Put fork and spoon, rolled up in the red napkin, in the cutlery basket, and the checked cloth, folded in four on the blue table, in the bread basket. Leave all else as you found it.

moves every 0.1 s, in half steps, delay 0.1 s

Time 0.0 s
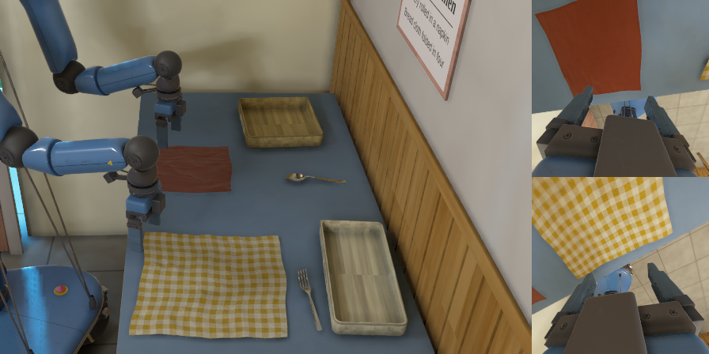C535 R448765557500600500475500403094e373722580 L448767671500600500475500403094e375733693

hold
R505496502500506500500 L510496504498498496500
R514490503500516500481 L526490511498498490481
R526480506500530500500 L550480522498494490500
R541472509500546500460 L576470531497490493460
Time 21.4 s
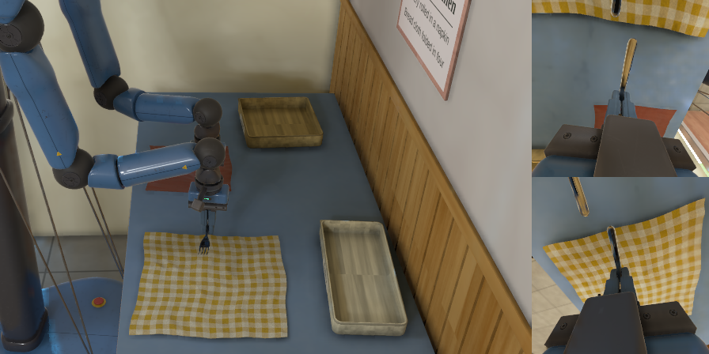C535 R481783591500600500600500495007e403736581 L476783640500600500400500503007e408734674

B471541521
B472539520
B473537518
B476533516
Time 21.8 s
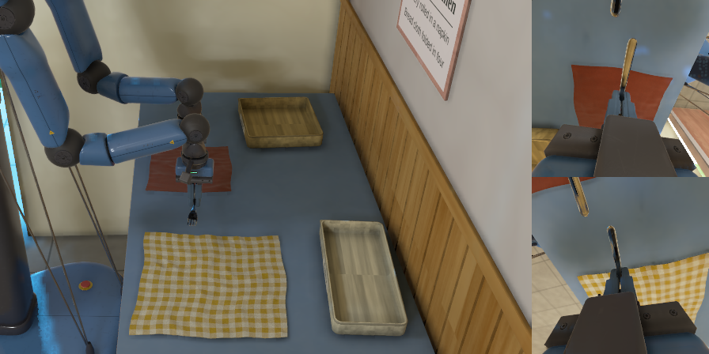C535 R470783618500600500600500502007e393736602 L462783665500600500400500497007e392734696

B480528514
B483523512
B487518509
B492512506
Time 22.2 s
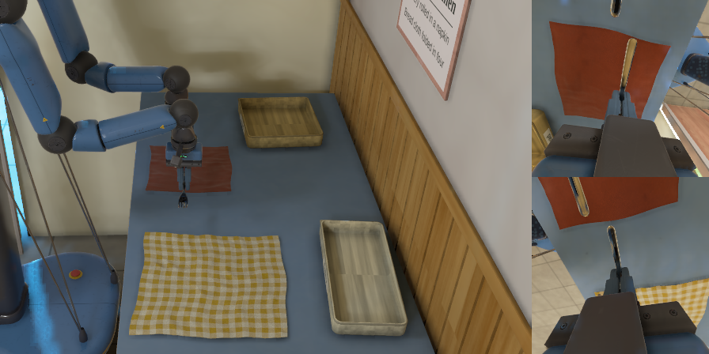C535 R462783634500600500600500506007e385736617 L452783681500600500400500493007e380734710

hold
hold
hold
hold
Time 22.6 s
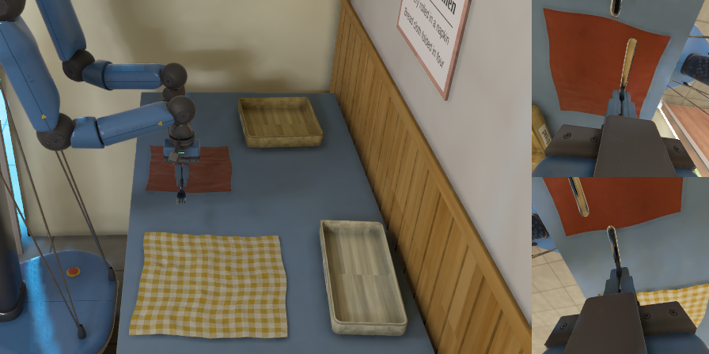C535 R461783637500600500600500507007e383736620 L451783684500600500400500492007e377734713

hold
hold
hold
hold
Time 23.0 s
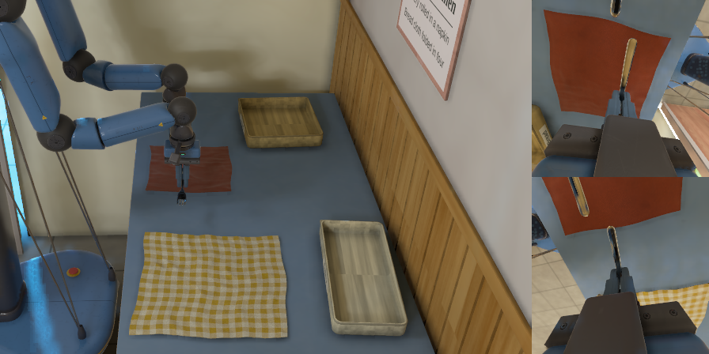C535 R461783636500600500600500507007e383736620 L451783684500600500400500492007e377734713

hold
hold
R499502507 L498514501
R495502519500498500500 L495532504
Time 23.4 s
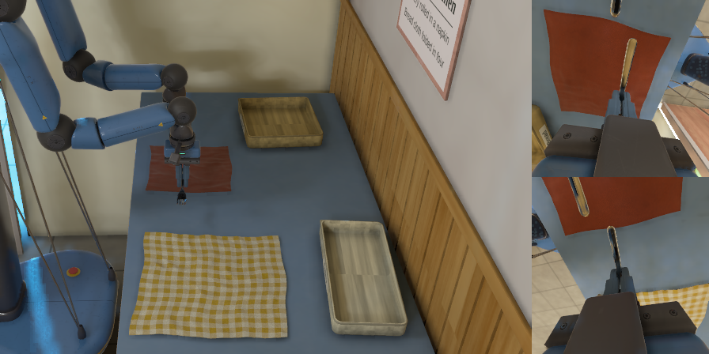C535 R461783637500600500600500507007e383736620 L451783684500600500400500492007e377734713

R494508537 L494552507
R494512552 L496566506
R495512552 L497566503
R498510542 L500554500
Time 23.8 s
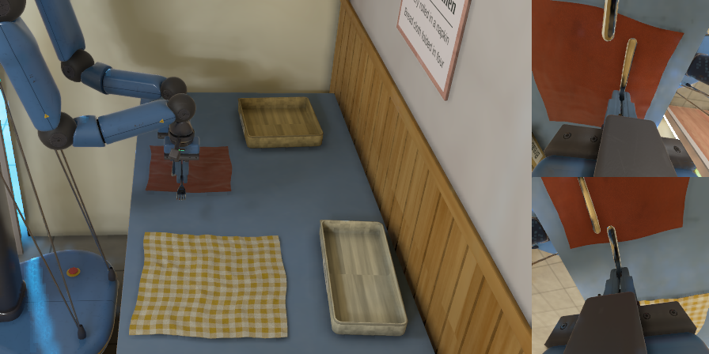C535 R460785645500600500600500508007e384735622 L450796685500600500400500492007e376734714

R497506523 L499536498
R497502508 L499518498500498500517
R498500501 L498506501
L500500500
